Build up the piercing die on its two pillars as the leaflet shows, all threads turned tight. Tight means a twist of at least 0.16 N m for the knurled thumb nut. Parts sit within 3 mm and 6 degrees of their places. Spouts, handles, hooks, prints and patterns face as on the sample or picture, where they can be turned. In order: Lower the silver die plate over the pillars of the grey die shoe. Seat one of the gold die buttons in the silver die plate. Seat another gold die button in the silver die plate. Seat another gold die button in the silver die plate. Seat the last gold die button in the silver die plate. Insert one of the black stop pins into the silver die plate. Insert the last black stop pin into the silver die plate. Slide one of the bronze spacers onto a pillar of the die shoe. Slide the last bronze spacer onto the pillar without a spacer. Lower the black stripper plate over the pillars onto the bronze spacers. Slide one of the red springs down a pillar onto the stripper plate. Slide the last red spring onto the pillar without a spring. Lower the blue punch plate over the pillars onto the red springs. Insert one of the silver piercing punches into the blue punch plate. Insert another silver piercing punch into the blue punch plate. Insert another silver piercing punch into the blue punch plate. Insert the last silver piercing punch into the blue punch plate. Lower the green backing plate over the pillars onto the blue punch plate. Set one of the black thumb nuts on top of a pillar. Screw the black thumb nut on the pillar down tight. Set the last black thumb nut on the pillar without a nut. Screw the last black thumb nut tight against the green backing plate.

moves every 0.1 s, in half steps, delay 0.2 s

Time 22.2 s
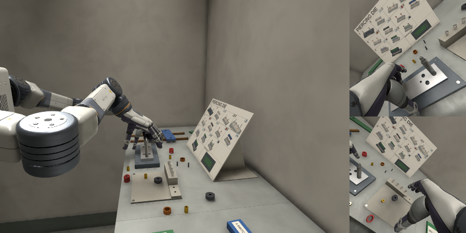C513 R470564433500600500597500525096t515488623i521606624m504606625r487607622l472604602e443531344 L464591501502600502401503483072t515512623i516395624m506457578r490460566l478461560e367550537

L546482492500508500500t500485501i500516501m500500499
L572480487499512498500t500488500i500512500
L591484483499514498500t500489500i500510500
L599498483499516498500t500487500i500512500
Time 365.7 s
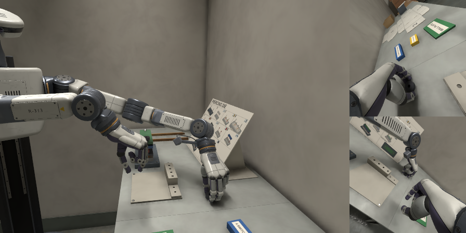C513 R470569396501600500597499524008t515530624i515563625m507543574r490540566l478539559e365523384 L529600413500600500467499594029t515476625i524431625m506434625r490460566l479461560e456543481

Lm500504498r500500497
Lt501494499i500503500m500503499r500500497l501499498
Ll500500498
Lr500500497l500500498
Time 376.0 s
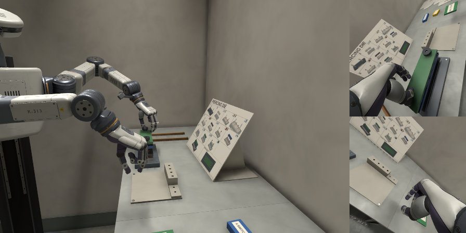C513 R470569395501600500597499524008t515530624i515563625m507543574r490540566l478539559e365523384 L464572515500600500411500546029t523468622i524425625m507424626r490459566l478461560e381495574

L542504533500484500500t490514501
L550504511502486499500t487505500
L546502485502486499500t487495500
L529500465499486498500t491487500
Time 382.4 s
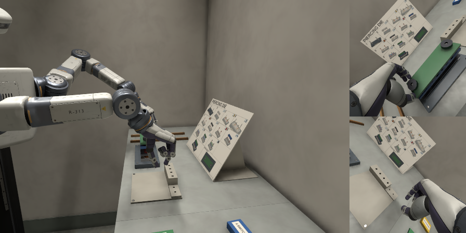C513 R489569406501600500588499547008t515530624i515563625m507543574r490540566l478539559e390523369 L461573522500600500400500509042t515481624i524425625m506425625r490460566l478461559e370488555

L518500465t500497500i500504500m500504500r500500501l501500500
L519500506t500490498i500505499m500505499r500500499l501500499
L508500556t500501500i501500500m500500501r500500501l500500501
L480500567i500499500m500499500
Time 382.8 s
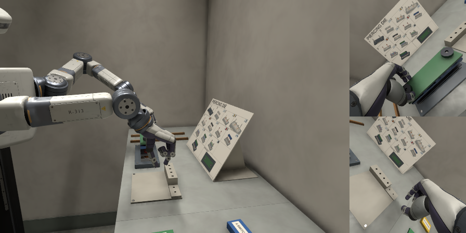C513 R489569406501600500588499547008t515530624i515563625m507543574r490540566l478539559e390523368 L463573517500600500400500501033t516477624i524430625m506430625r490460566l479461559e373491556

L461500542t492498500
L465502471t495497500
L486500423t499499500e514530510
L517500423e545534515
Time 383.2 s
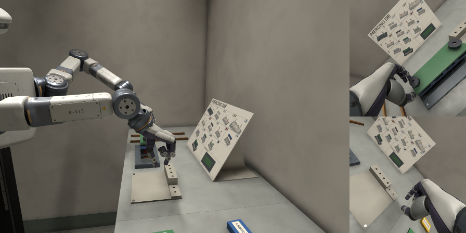C513 R489569406501600500588499547008t515530624i515563625m507543574r490540566l478539559e390523369 L458572524501600500400501500037t515478625i524425626m506429625r490460567l478461560e366487555

L536500463i500507499e549522509
L536500533i500502500m501504500e521496500
L516502575m500501500e487480492
L481500571e458474488
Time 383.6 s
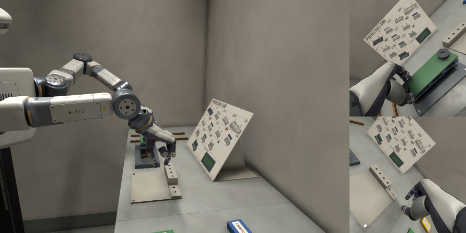C513 R489569406501600500588499547008t515530624i515563625m507543574r490540566l478539559e390523368 L463572517500600500400500501034t515478624i524429625m506428625r490460567l478461560e373491556

L459500543t492497500e448482489
L463500470t495496499e473504500
L485500421t499498500e514526510
L518500420t500499500
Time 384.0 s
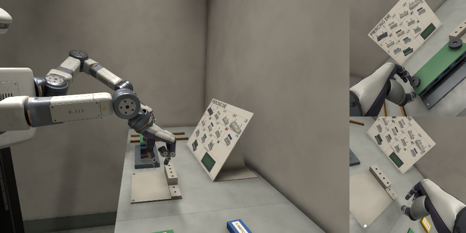C513 R489568407501600500588499547008t515530624i515563625m507543574r490540566l478539559e390523369 L458572524501600501400501499037t515478624i522423626m506429625r490460567l478461560e365488555

L538500462i501507499
L535500529m501504499
L514500575i500499500m500501500
L481500571i500499500
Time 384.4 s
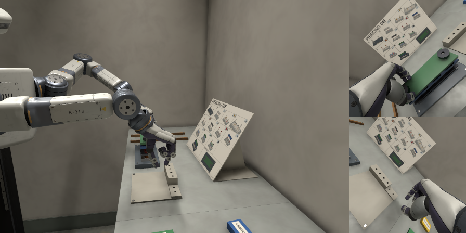C513 R489569405501600500588499547008t515530624i515563625m507543574r490540566l478539559e390523368 L463573518500600500400500501035t519479625i524429625m506429625r490460567l478461560e373492556

L461500542t492497499
L465502469t495497499e473510502
L483500421t499499500e508530512
L506498435
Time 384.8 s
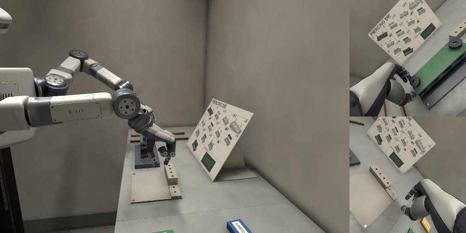C513 R489569406501600500588499547008t515530624i515563625m507543574r490540566l478539559e390523369 L458573525500600500400500500035t515478624i523426625m506429625r490460567l478461560e366488555

L517500482i501507499
L515500520m501505499
L508500525i500501500
hold
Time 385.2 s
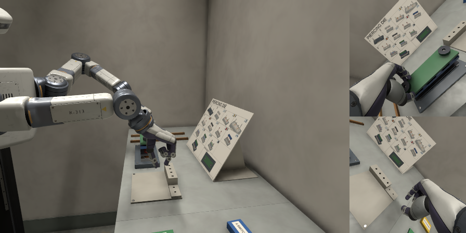C513 R489569406501600500588499547008t515530624i515563625m507543574r490540566l478539559e390523368 L460573518500600500400500501034t515477625i524429625m506428626r490460567l478461560e369491556

hold
Lm500499500
Lt500495500i500504500m500505500
hold
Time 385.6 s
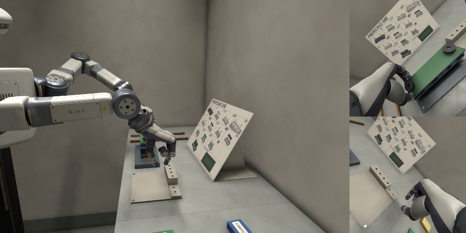C513 R489569406501600500588499547008t515530624i515563625m507543574r490540566l478539559e390523369 L461573520500600500400500501033t515477625i524429625m507429625r490460567l478461560e369490556

Lt500494500i500504500m500505500
Lt500499499i500505500m500500499
L500500500t501490497i499504499m500505498r500500498l501500499
Lt502479493i498508497m499511496r500500497l501500497
Lt502478493i498508497r500500497
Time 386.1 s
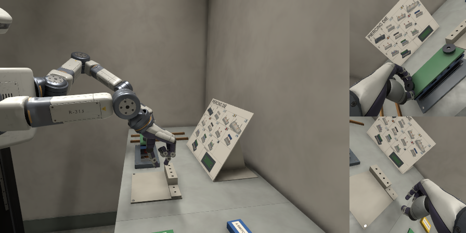C513 R489569406501600500588499547008t515530624i515563625m507543574r490540566l478539559e390523369 L461573520500600500400500501026t515474624i524434626m507432625r490460566l479461560e369490556

Lt502480495r500500497l501500497
Lt502479494i499509498r500500497l501499497
Lt502477492i499510497m500511495r500500497
Lt502474491i498512497m500513495r500500497l500500498
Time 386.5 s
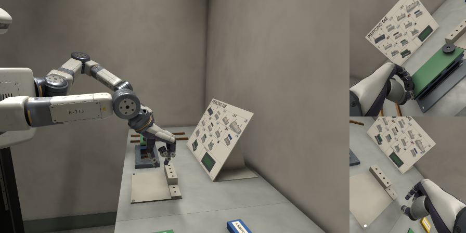C513 R489569406501600500588499547008t515530624i515563625m507543574r490540566l478539559e390523369 L461573520500600500400500501024t515472624i524434625m506433625r490460562l479461556e369490556

Lr500500497l500500498
L500500500500508500500t503473490i498512496l500500498
L500500500500524500500r500499498l500499498
L500500500501538502500e505470490
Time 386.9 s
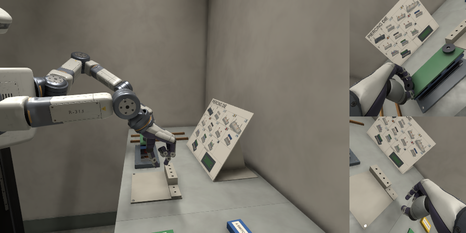C513 R489569406501600500588499547008t515530624i515563625m507543574r490540566l478539559e390523369 L461573520500600500400500502023t515472624i524434625m506434625r490460559l479460553e369490556

L500500500500544500500t500481494i498508498m500510497r500499498l500499499
L502498499500544500500t498482495r500499499l500499499
L500500500500544500500t497481494
L500500500500546500500t496478492i499511497m500510496r499499499
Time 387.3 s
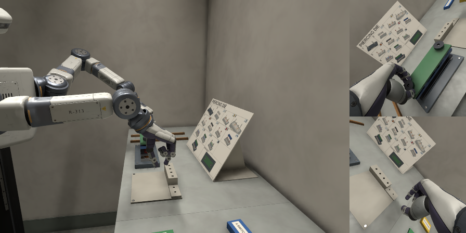C513 R489569406501600500588499547008t515530624i515563625m507543574r490540566l478539559e390523369 L461573520500600500405500530022t519471624i523434625m506434625r490459557l478459551e370486554

L500500500499546498500t495475490i499512496m500511495r499499499
L502500499499542498500t494474490m500512495r499498499
L502498499500530500500t492475490
L501498497500522500500
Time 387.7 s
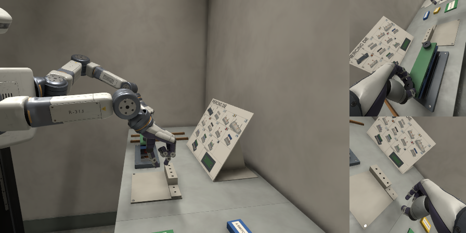C513 R489569406501600500588499547008t515530624i515563625m507543574r490540566l478539559e390523369 L461573520501600500415501552021t522470624i523434625m505435625r490458556l478459551e368497558

L501498497500518500500
L500498500500518500500t490475490
L500498500500516500500
L502498499500516500500t488475490
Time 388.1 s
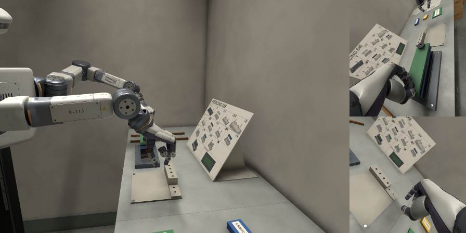C513 R489569406501600500588499547008t515530624i515563625m507543574r490540566l478539559e390523369 L461573520500600500422501562021t522470624i523434625m505436625r489457556l478459551e368502559

L502498499500516500500
L502498499500516500500
L502498499502516499500t486475490m501511496
L502498499502518499500
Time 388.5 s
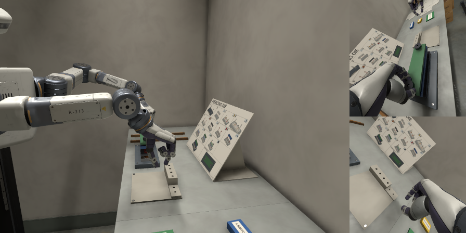C513 R489569406501600500588499547008t515530624i515563625m507543574r490540566l478539559e390523369 L461573520500600499428501570021t522470624i523434625m505436625r489457556l478459551e369505560

L500500500500498500500
hold
hold
hold
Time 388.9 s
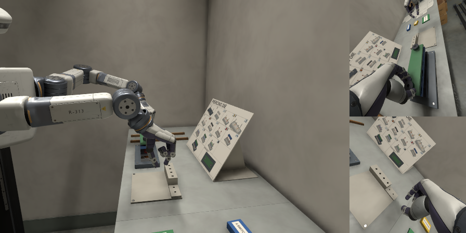C513 R489569406501600500588499547008t515530624i515563625m507543574r490540566l478539559e390523369 L460573520500600499428501569021t521471624i523435625m506435625r489457556l478459551e369505560

hold
L503498501t488478492i500509498m500510496
Lt494491497i500504499m500504498
L503496501t500501500i500499500m500499500
Lt500503500i499497500m500497500
Lt499504500i499495500m500495500
L501498502500502500500t496511500i500489500m500490500r500502504l500500502
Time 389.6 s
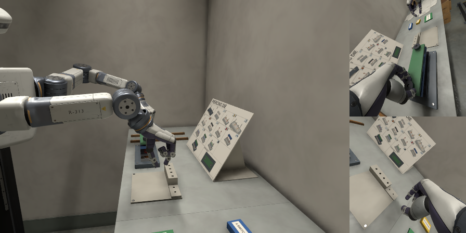C513 R489569406501600500588499547008t515530624i515563625m507543574r490540566l478539559e390523369 L461572520500600499428501570024t522472624i524433625m505434625r489457556l478459551e369505560

L500500500t494511500i501493500m501492500r500501503l500501503
Lt495507500r500502507l501502506
Lt497501500r500500504
Lr500500504l500500503
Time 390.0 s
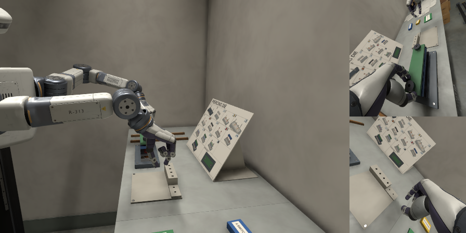C513 R489569406501600500588499547008t515530624i515563625m507543574r490540566l478539559e390523369 L461572520500600499429501570044t517483624i524424625m506424625r490458559l478459553e369505560

L500496500t499505500i500494500m500494500r500500502l500500502
L498474507t499513500i500487500m500487500r500500502
L497448516
L489430537t500507500i500493500r500501501l501500501
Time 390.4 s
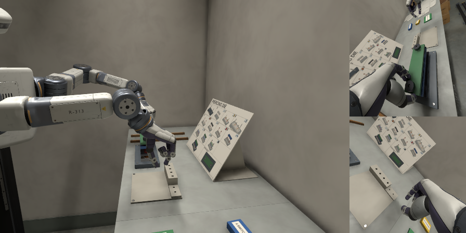C513 R489569406501600500588499547008t515530624i515563625m507543574r490540566l478539559e390523369 L461571521500600499429501570056t515489624i524418625m506418625r490459564l478461558e368505560

L484424556
L483436558r500501501
L488452546
L494474527
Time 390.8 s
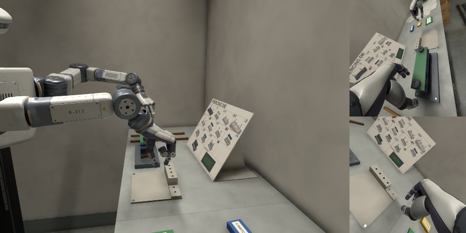C513 R489569406501600500588499547008t515530624i515563625m507543574r490540566l478539559e390523369 L458557529501600499429501570070t515496624i524411625m506411625r490460565l479461559e363504559

L497488511
hold
hold
hold
